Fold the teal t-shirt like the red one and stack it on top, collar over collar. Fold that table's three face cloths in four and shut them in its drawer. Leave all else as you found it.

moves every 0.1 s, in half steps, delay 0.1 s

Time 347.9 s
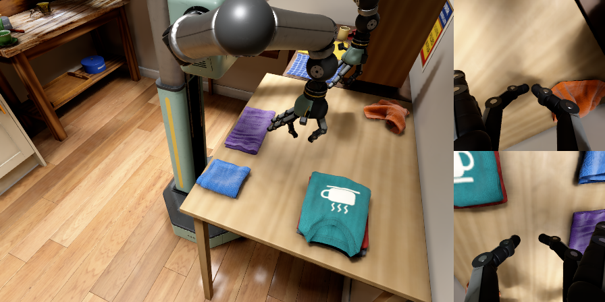C544 R563638413500600500408500540031t500475645i523603629m500523646r477603629e508540371 L628642500498600496596503528004t500513644i523399630m500491645r477402633e602546569

L533506501501536497500
L533508501501536497500r500496496
L531508502502536499500r500497497
L531508502504536498500r500498498
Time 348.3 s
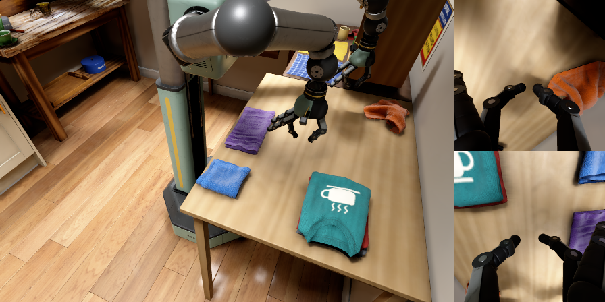C544 R563638413500600500408500540031t500475645i523603629m500523646r477603629e508540371 L635644500499600498600501501011t500515645i523397629m500486646r477399630e603546565

L531508502503536497500
L529508501501536497500
L531508502501536497500e507514477
L544512501501536497500e509520470
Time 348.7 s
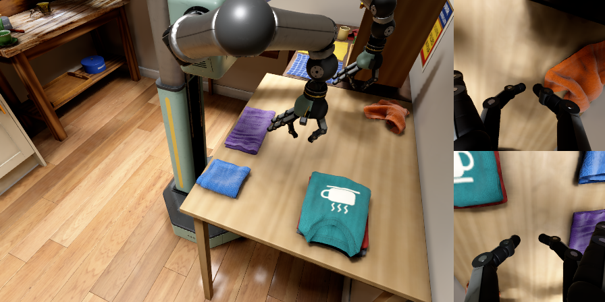C544 R563638413500600500408500540031t500475645i523603629m500523646r477603629e508540371 L643646501499600500596501474011t500515645i523397629m500486646r477397629e604546559

L557518501499536498500e512530462
L565520500500536500500e512536458
L566522502500536500500
L562524501499536498500e509536446
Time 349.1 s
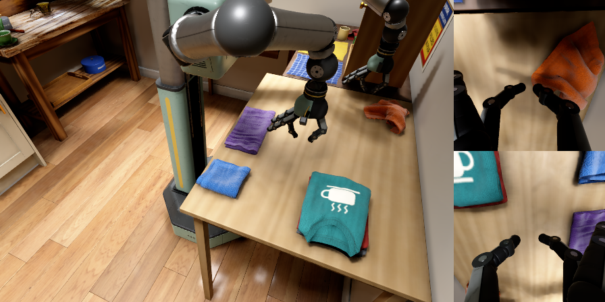C544 R563638413500600500408500540031t500475645i523603629m500523646r477603629e508540371 L656650501499600500586501448011t500515645i523397629m500486646r477397629e606552553

L555522500499536498500e507542447
L548522501499536498500e505544446
L541522500499536498500e502546445
L530528500499532498500e502550454
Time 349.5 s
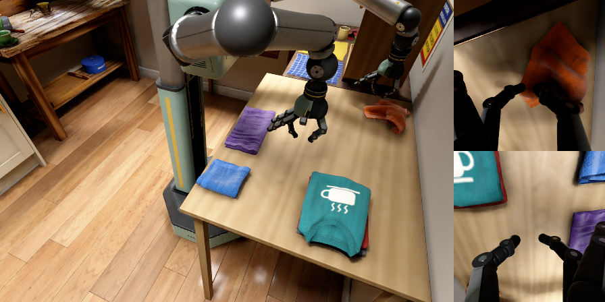C544 R563638413500600500408500540031t500475645i523603629m500523646r477603629e508540371 L668655501500600500569500427011t500515645i523397629m500486646r477397629e608560542

L522536499500524500500
L512540503500514500500
L507536501
L501520502
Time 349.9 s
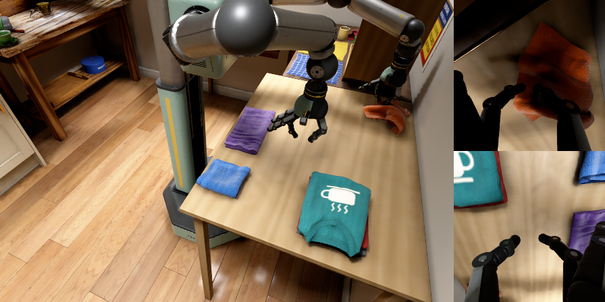C544 R563638413500600500408500540031t500475645i523603629m500523646r477603629e508539371 L673663501499600500556500417011t500515645i523397629m500486646r477397629e608569533

L498506501
hold
hold
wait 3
L494502502
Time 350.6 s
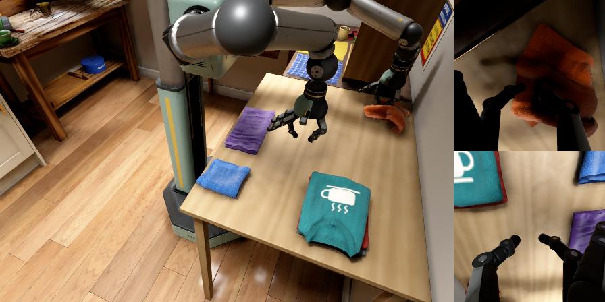C544 R563638413500600500408500540031t500475645i523603629m500523646r477603629e508539371 L674665500500600500557500418011t500515645i523397629m500486646r477397629e607571532

L496506502
L496508500
L496508500
L496508500
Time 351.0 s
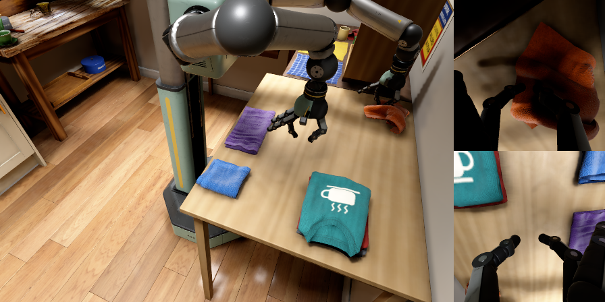C544 R563638413500600500408500540031t500475645i523603629m500523646r477603629e508539371 L674666500500600500557500418011t500515645i523397629m500486646r477397629e607572532

L496508500
L496498502
Lt500501500
hold
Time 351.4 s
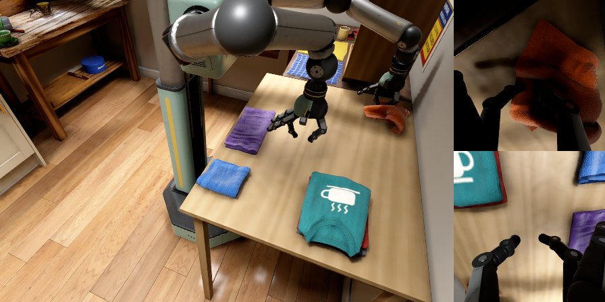C544 R563638413500600500408500540031t500475645i523603629m500523646r477603629e509539371 L673667500500600500557500418011t500515645i523397629m500486646r477397629e607573531

hold
Lm500500501
hold
Lt500501501
L488498503500498500500
L478500505500494500500m500499500
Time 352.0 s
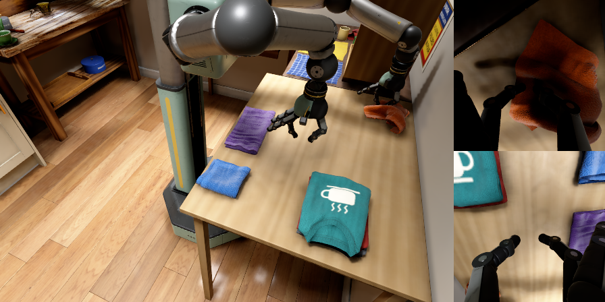C544 R563638413500600500408500540031t500475645i523603629m500523646r477603629e509539371 L673667500500600500557500418011t500515645i523397629m500486647r477397629e607573531

L466500508500490500500t500501500
L456500510500488500500
L452500510500488500500
L452498510500488500500
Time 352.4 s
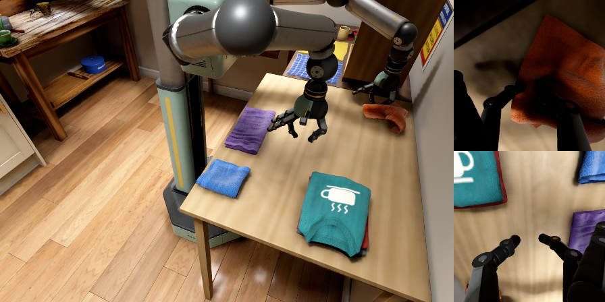C544 R563638413500600500408500540031t500475645i523603629m500523646r477603629e508539371 L667668501500600500562500421011t500516645i523397629m500487646r477397629e609569541

L452500510500488500500m500498501
L454500509500488500500
L455500511500488500500
L453500512500488500500t500499500m500497501
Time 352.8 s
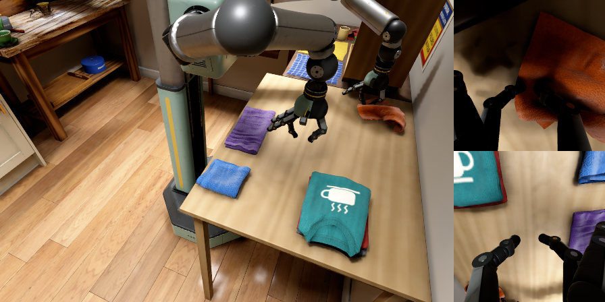C544 R563638413500600500408500540031t500475645i523603629m500523646r477603629e508539371 L657668503500600500569500427012t500516645i523397629m500487646r477397629e609567552

L453500512500488500500
L455500511500488500500
L455500513500488500500
L454500514500488500500
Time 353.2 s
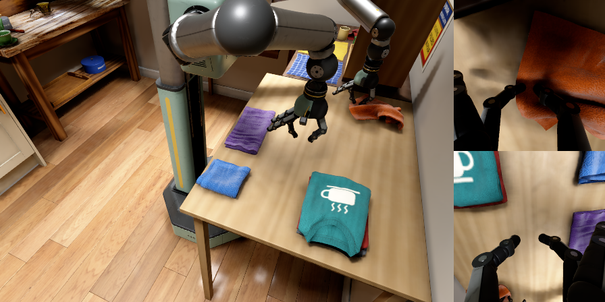C544 R563638413500600500408500540031t500475645i523603629m500523646r477603629e509539371 L648668505501600500575499434011t500516645i523397629m500486647r477397629e609567561

L454500514501490502500
L455500513501490502500
L455500511498490501500
L454500514498492501500
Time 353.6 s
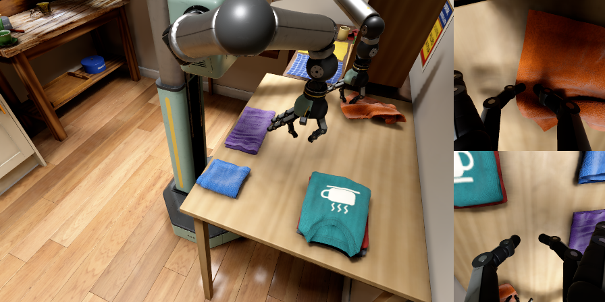C544 R563638413500600500408500540031t500475645i523603629m500523646r477603629e509539371 L638668508501600501580500441011t500515645i523397629m500486647r477397629e607567568

L454500514500492500500
L456500515500494500500
L454500515500494500500
L454500515500494500500
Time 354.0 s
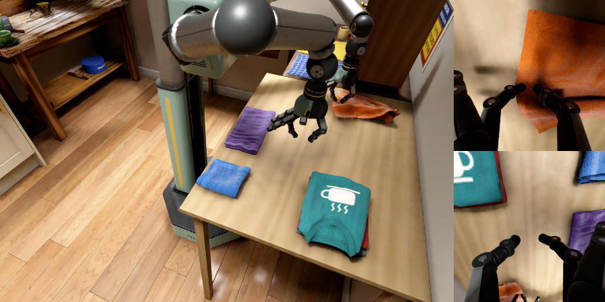C544 R563638413500600500408500540031t500475645i523603629m500523646r477603629e509539371 L629668511501600500584499445011t500515645i523397629m500486647r477397629e606568574

L454500515501494502500
L456500515501494502500t500501500
L456502515500494500500
L454502515500494500500m500497501
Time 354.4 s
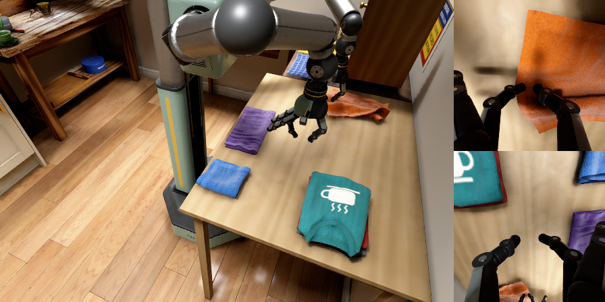C544 R563638413500600500408500540031t500475645i523603629m500523646r477603629e509539371 L619668514500600500586500449012t500516645i523397629m500486647r477397629e604568579

L454500515500494500500
L454500515500494500500
L456500515500494500500
L456500515501496502500
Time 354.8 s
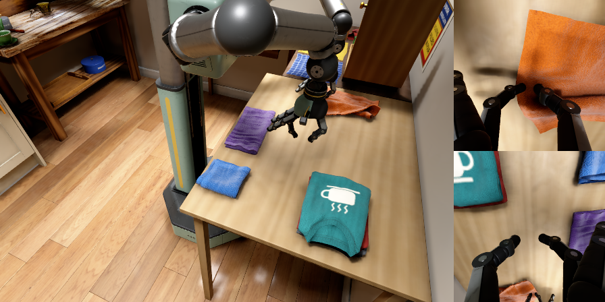C544 R563638413500600500408500540031t500475645i523603629m500523646r477603629e509539371 L610668517501600500589499454012t500516645i523397629m500487646r477397629e603569584

L455500517501496502500t500499500
L455500517500494500500m500496501
L454502515500494500500
L457500517500494500500
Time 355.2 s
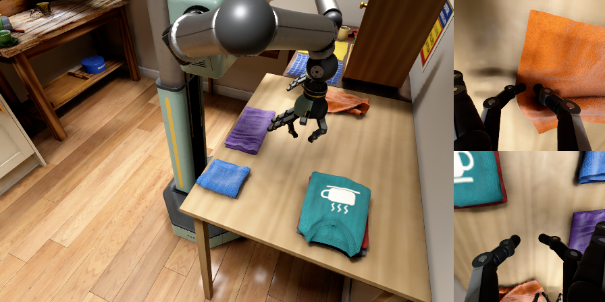C544 R563638413500600500408500540031t500475645i523603629m500523646r477603629e509539371 L601668520500600500590500457012t500516645i523397629m500486646r477397629e601570588

L463500514
L472502510500498500500
L483502507500498500500
hold
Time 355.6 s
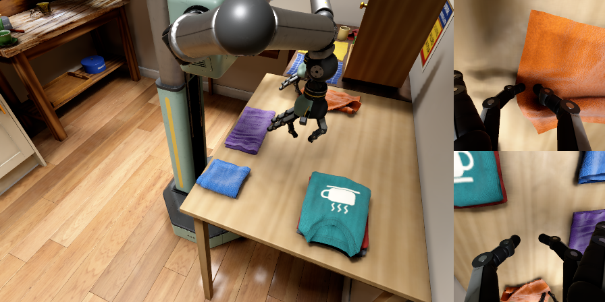C544 R563638413500600500408500540031t500475645i523603629m500523646r477603629e509539371 L593668523501600500592499460012t500515645i523397629m500486646r477397629e600571590

L498500501t500501500
hold
hold
L497490499e502484495
L499474498e500470491
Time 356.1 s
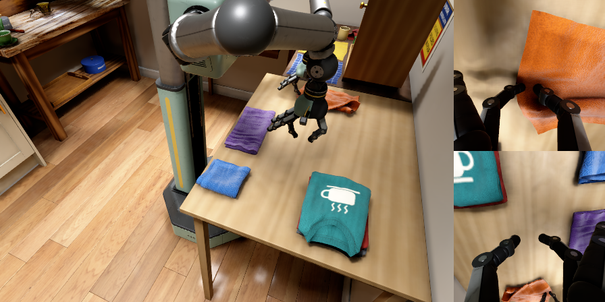C544 R563638413500600500408500540031t500475645i523603629m500523646r477603629e509539371 L592668523501600500592499461012t500516645i523397629m500486646r477397629e600571590

L500456496m500499501e498458496
L498444494501500502500m500502500e496446495
L498436494e493440494
L498434494m500502499e489438496
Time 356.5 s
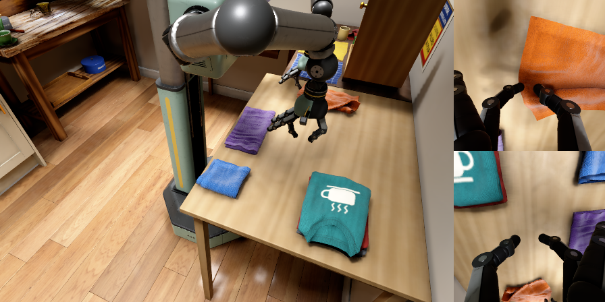C544 R563638413500600500408500540031t500475645i523603629m500523646r477603629e509539371 L592660523500600500592500461014t500516645i523397629m500484647r477397629e599563590

L498446496e489450500
L498460496
L497476499
hold
